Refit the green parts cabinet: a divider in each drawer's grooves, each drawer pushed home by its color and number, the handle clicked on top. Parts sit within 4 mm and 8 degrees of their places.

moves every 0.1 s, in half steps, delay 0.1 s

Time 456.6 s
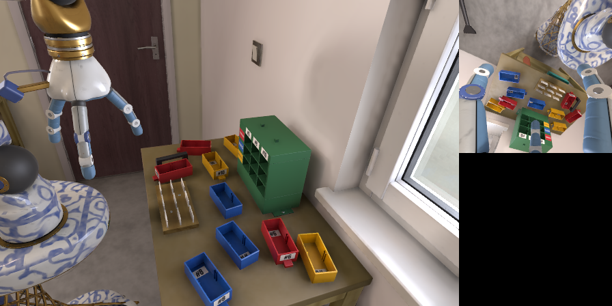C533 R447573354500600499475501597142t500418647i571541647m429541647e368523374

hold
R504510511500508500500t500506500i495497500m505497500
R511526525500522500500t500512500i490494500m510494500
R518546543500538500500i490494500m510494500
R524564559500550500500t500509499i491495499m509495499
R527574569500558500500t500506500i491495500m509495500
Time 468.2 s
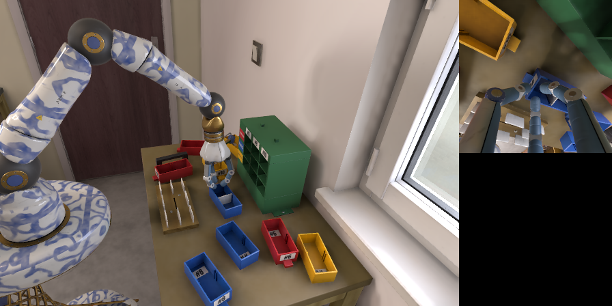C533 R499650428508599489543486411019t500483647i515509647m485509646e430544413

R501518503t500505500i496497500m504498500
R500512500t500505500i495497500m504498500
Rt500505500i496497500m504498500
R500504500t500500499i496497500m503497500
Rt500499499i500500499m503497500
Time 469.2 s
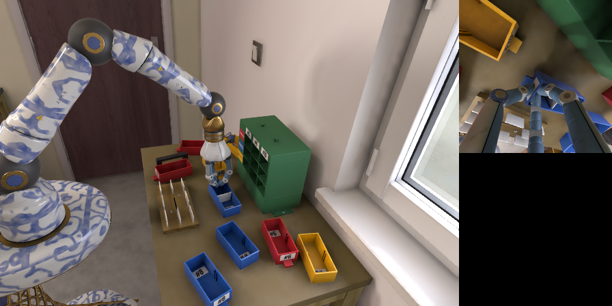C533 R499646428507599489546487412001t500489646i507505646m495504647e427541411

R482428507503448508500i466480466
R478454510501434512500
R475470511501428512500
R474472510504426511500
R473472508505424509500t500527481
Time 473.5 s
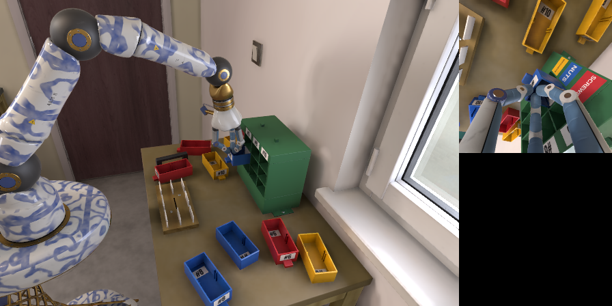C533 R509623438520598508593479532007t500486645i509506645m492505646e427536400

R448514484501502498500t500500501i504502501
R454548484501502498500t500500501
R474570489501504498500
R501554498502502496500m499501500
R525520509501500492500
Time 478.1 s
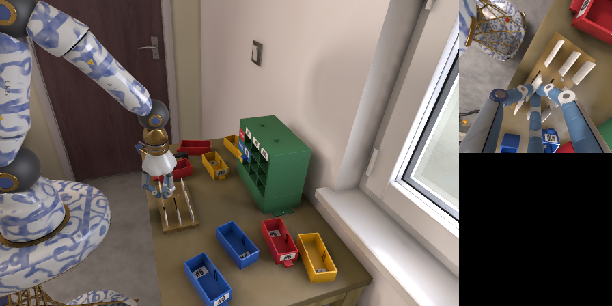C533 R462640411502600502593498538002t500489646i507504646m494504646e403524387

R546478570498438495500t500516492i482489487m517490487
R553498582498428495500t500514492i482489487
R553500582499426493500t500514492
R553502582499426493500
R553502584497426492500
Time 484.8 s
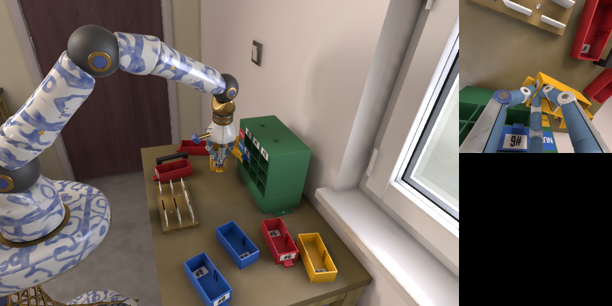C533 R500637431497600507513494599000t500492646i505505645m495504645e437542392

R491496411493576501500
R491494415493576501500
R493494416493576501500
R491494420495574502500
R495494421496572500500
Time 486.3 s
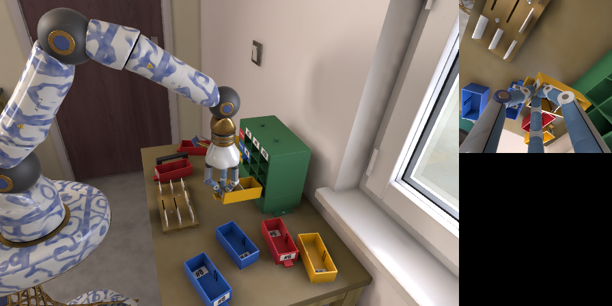C533 R503634401501600501591499542000t500492646i505505645m495504645e430536387

R509500504498498510500
R513500506
R512498503
R510494498501502498500
R509492495502506495500
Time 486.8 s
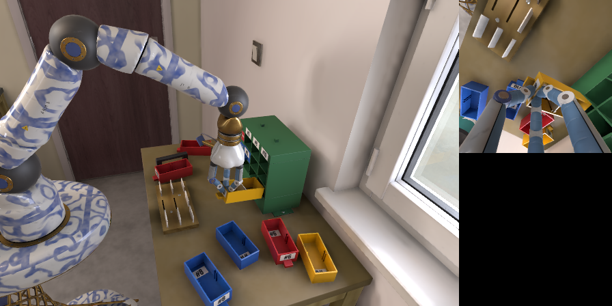C533 R506634402497600500590503543000t500492646i505505645m495504645e434539388

R509502504505510489500
R511514516506514485500
R517522525508514482500
R529524528507512479500
R550516526505508485500
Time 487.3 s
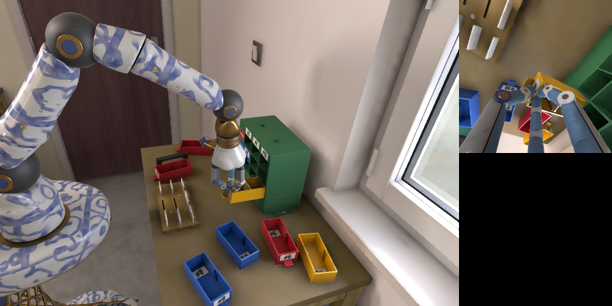C533 R512638407512599505594487532000t500492646i505504645m495504645e432538389

R564508524
R546502516502500496500
R516500507
hold
hold
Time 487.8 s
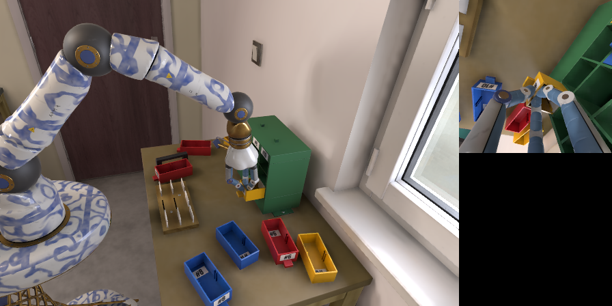C533 R519639410514599506594485531000t500492646i505505645m495504645e438543391

R501500498500500500500t500523485i474484477m526484477
R503498499t500508496i490494494m510494494
Rt500499500i501500500m499500500
R502496501t500499500i501501500m499501500
R500488500t500499499i501501499m499501499
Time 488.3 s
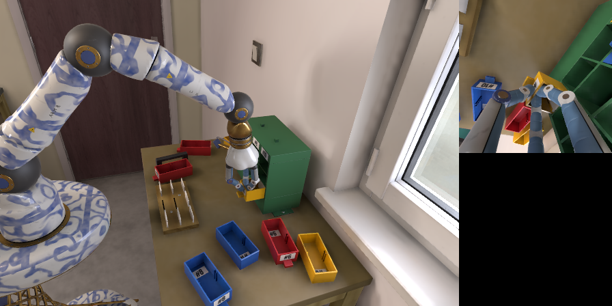C533 R520638409513599506594485531004t500489647i507506646m493506646e438543391

R498480499t500499499i501501499m499501499
R495474498t500497499i503501499m497501499
R486474496501500498500
R465490489502500495500t500498500i503501501m496501501
R448514484501500492500i503501501m496501501
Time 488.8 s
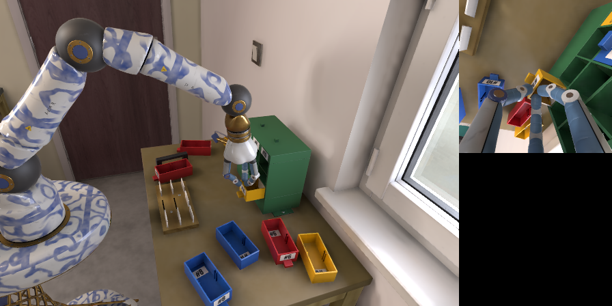C533 R516634408515599507594483531009t500486646i510507645m490507645e433539389

R454548484502502490500
R474570489502502490500t500499501i502500501
R501552498504500491500
R524520506504500486500
R554504517508500477500
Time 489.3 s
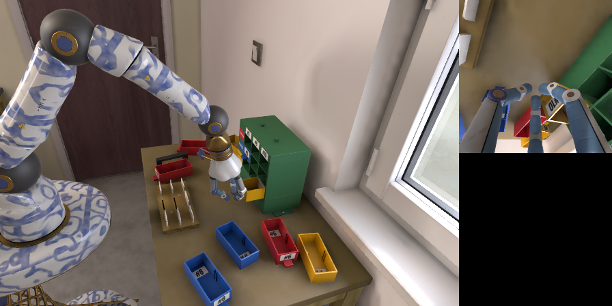C533 R514645407527596510591471530013t500485647i512506646m487507646e431537388

R576502525509500469500
R567504521509500475500
R540502513505500485500i501504501m500502501
R517500505
Ri501505501m499503501
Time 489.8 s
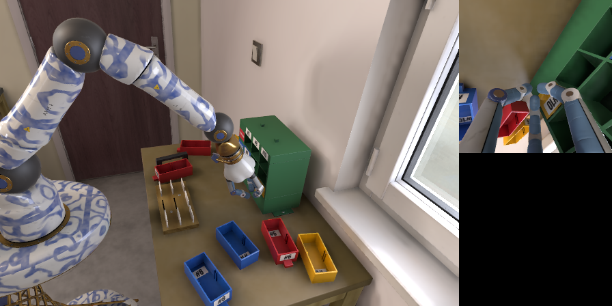C533 R525645411541590514586457528012t500485647i513504646m488505646e435540388

Ri501507502
Rm499505502
R500498500t500498500i503510502m497507502
R483494495i503511502
R461490489i504511502m497507502
R433490479499500508500i503508501m498502500
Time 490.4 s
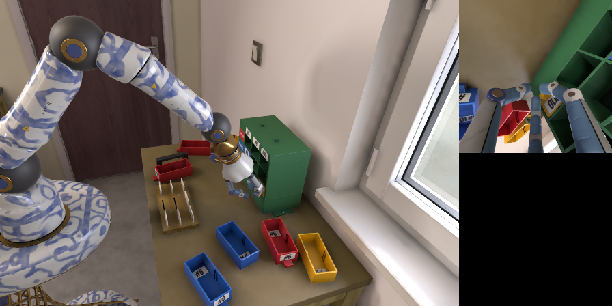C533 R520644409541590514586456528022t500483647i515513647m485512648e432538387

R412490472495500515500i501498500m500498499
R402492470493500521500i499495499
R398494468491500525500
R398496468492500527500
R398496468492500527500
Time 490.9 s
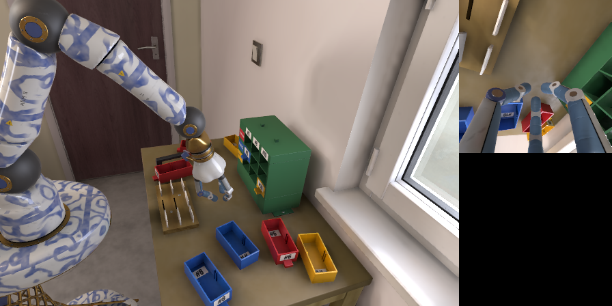C533 R494642401524597509592475530019t500483647i515509647m485509647e418530385

R398496468491500526500
R397496470491500526500i500499500
R400500469492500527500
R408508471493500525500
R435528480495500517500
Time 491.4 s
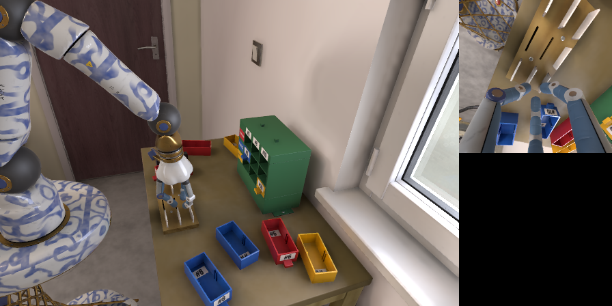C533 R469643394504600502595496531019t500483647i515509647m485509647e407525383

R465546491496500509500
R486546496498500505500
R496532498
R498520499
R500510500
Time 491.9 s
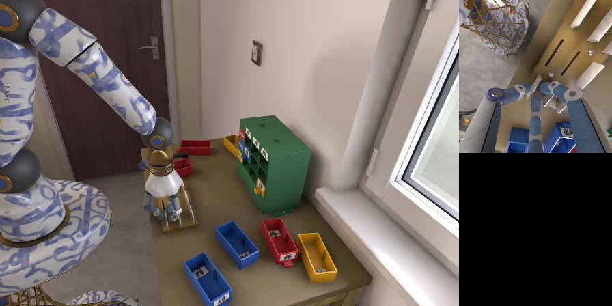C533 R466652393500600501595499531019t500483647i515509647m485509647e413527384

hold
hold
R500502500t500503500i497499500m502498500
R501504498t500506500i496498500m504497500
R501504498i495498500m504497500
Rt500506500i495497500m505497500
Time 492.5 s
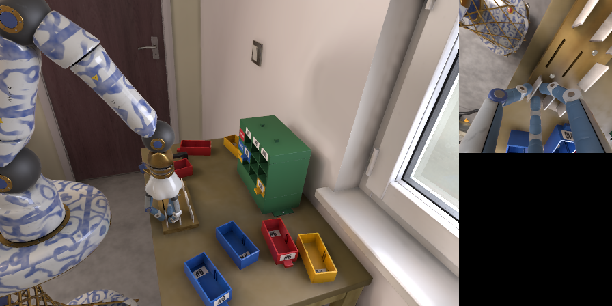C533 R466653393500600501595499531011t500488647i512507647m488507647e414528384

Rt500506500i495497500m505497500
R500496500t500504500i495497500m505497500
R498480499t500500499i495496499m500500499
R500458500500498500500t500504498i498498498m503498498
R503434493500490500500t500510495i492494495m509494495
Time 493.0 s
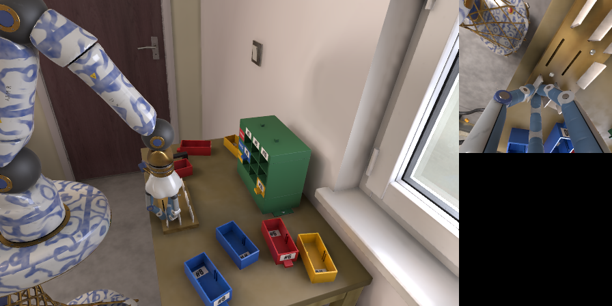C533 R466649393501600501595499531004t500489648i507505647m491506647e410526384

R512424483500480500500t500516492i487491491m515490491
R524446465501460498500t500519490i483488487m518487487
R533476449500440496500i483488487m516488488
R539496441500430496500t500517490
R540500439501430494500i484488488m515487489
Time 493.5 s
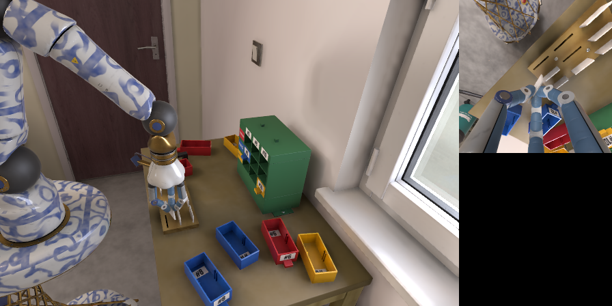C533 R472638383502600502575497566000t500492647i506505646m494505646e406525380

R540502439499430493500
R538502438497430492500
R539500441496428494500
R539500441496428494500
R539500441497430492500
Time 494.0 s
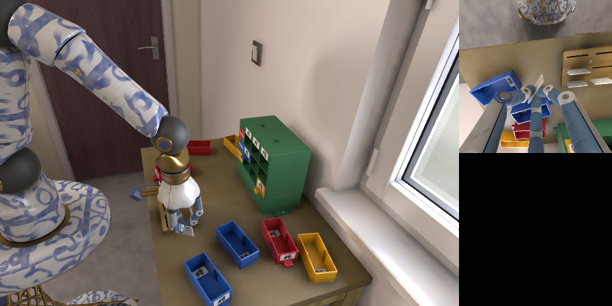C533 R483638367506600503519496598000t500492647i506505646m494505646e413527374

R540500439495430491500i485487488m514486489
R539500441495430491500
R539502441495430491500
R536504444495434491500e521518457
R530510452494444493500e518518460
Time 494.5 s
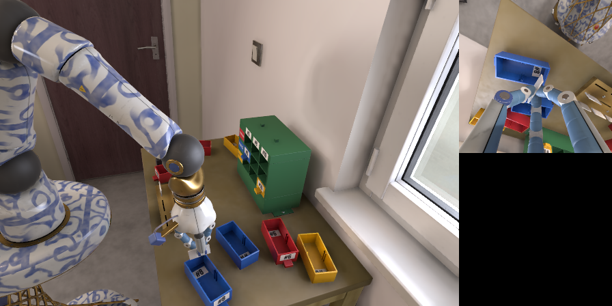C533 R493639349510599505453500588000t500492647i506505646m494505646e420532365

R519520471495464496500
R509524489497484497500
R502518496
R498510499i485486488m513485489
hold
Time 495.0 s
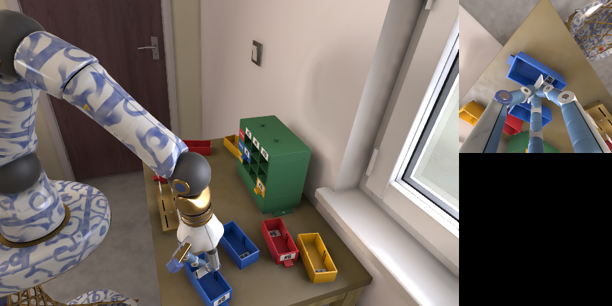C533 R495643347511599504443503582000t500492647i506505646m494505646e423534361

R500500500
hold
hold
R498500499502500496500
R497502501504500495500t500518490i486486489
R497504501
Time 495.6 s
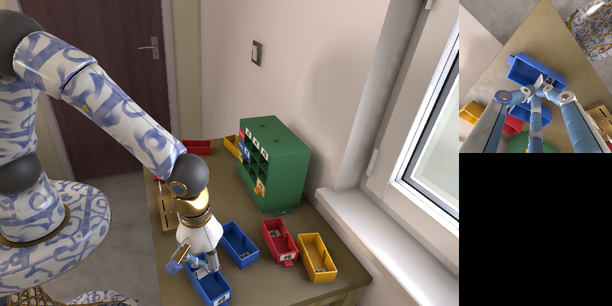C533 R495644347514599506443503582000t500491647i506504646m494504646e422534360

R500508500
R497510497
R495508496m512485490
R500512500495500507500
R505518504489500515500
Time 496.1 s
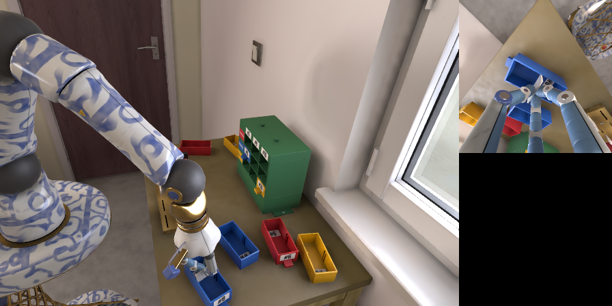C533 R495647346510599504443503582000t500491647i506504646m494504646e423535360

R507530505494500519500
R505536502503500519500i483489487m517489487
R505534498514500517500
R505526498521500516500
R501514498518500510500
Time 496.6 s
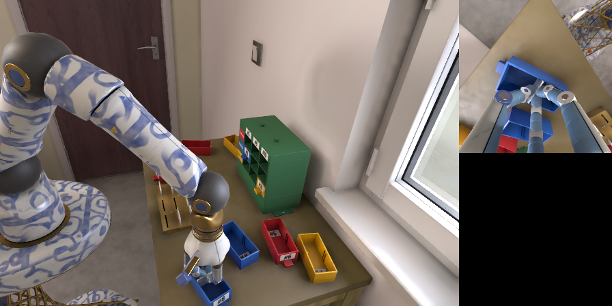C533 R495654347496599510444489582000t500492647i506505646m494505646e434543356

R500506500
Rt500516491
R500502500500500500500
R500502500t500512494i487490491m513490491
Rt500504498i495497497m504496497
R500500500t500499500i501500500m499500500
Rt500499500i501500500m499500500
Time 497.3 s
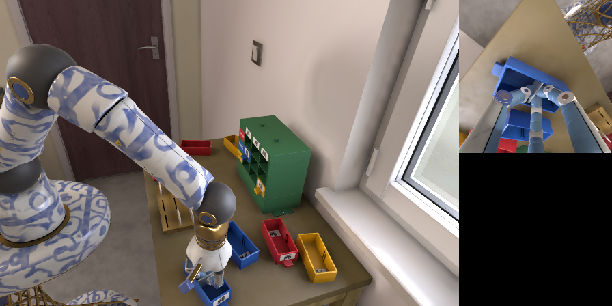C533 R495654347494599513444485581003t500490647i507507647m493507647e435544354

R500498500t500498500i502500500m499500500
R500490500t500498500i502501500m498501500
R500480500t500495499i505502499m495502499
R501468498t500493499i507503500m492503500
R504464495t500495499i506502500m494502500
R518474475497500503500m496501501
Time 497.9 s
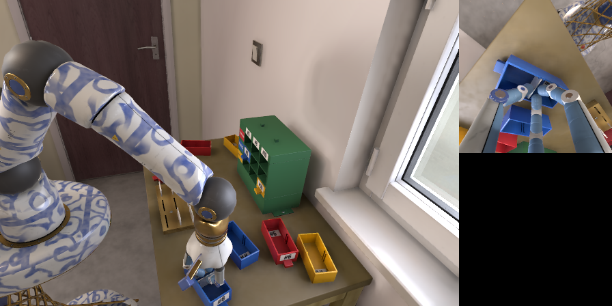C533 R496648346494599514444486581017t500483646i513509646m487509646e432542355

R533490455495498502500i502500500
R538506449495498502500m499499500
R533512454495498502500
R521514472
R508512491
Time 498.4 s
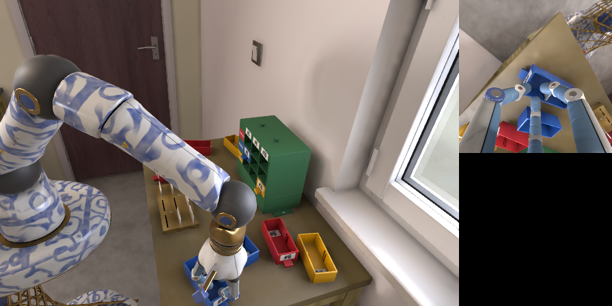C533 R503649336492599510443487581018t500483646i515509646m485508646e439550351

R501506498
hold
hold
hold
R500512500t500504500i496497500m504498500
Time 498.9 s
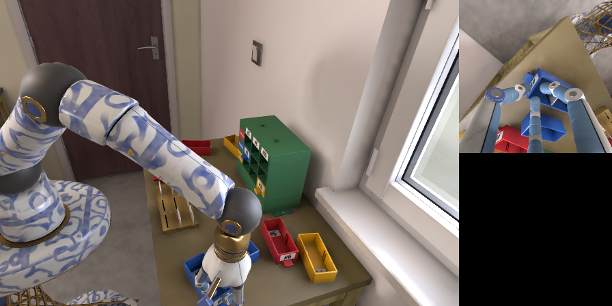C533 R503650335492599509443488581018t500483646i515509646m485508646e439550351

R498524499
R499522497t500504500m504498500
R499512497t500504500i496497500m504498500
R500506500t500504500i496498500m504498500
Rt500504500i497498500m504497500
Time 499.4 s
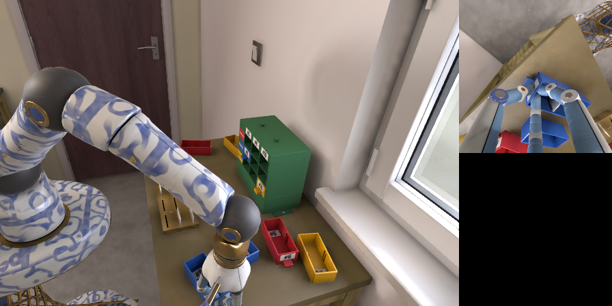C533 R503654335492599509443488581005t500489647i508506646m492506647e440551351

Rt500499500i501500500m504497500
R500494500m504497500
R500474500t500506497i494495496m506495496
R499452502500502500500t500519490i479487485m520488484
R497428512499508502500t500529482i468481472m530482470
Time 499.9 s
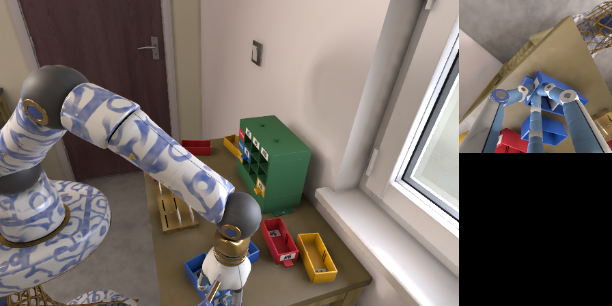C533 R503647335492599509444488582000t500490646i506504645m495504646e439549351

R496418529497516501500t500530479i466480467m532480466
R491436560495536502500
R486462586494554504500i468481468
R485478598494564504500
R485480603492566503500
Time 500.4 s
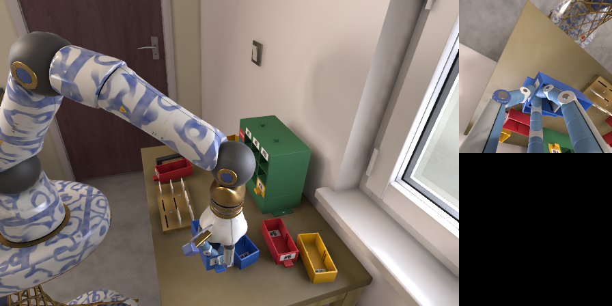C533 R501635352494600507477492597000t500491645i506504645m496504645e432539363

R485480605492566503500
R485482605494566504500
R485482603495566502500
R485480603495566502500
R485480603495566502500
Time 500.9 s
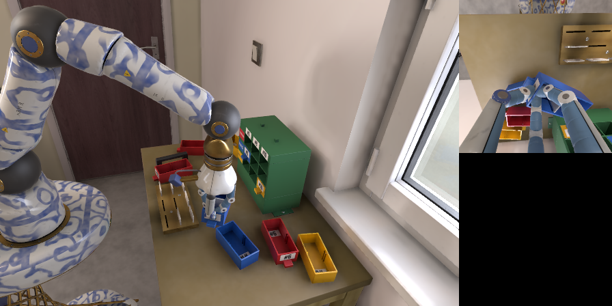C533 R497630379496600504536498593000t500491645i505504645m496504645e426533378

R486482601496566500500
R485480603494566499500
R485480603494566499500
R492482597496562500500
R499484587498556499500
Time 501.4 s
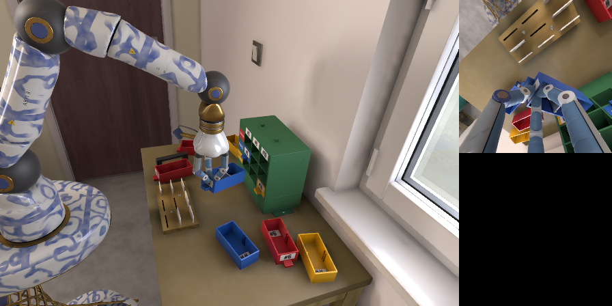C533 R494625409497600500584502554000t500491645i505504645m496504645e422532389

R515490561498536499500
R526496535500516500500
R522500514500506500500
R511498505
hold
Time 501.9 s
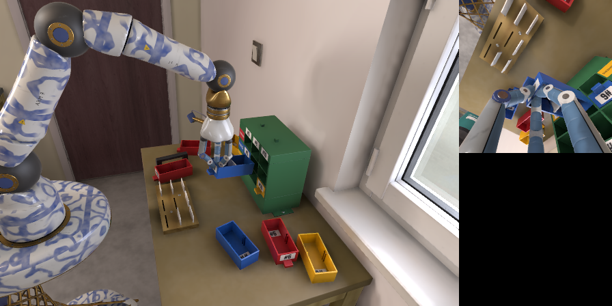C533 R498624416497600499591503542000t500491645i505504645m496504645e426535394

hold
hold
R505502502499502502500
R511502505500504504500
R514502504
